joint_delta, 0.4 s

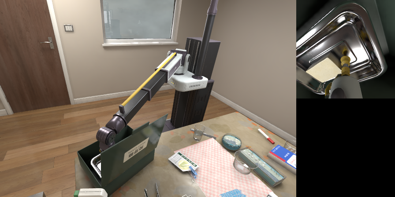R joints -36 79 214 215 2 -79 -56, 763 533 744, -2 2 -100, 100 3 -2, 40. Torso joints 615. Camera 827 1052 1420, -38 -78 -49, -91 41 5

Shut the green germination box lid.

R520538495495628450527500
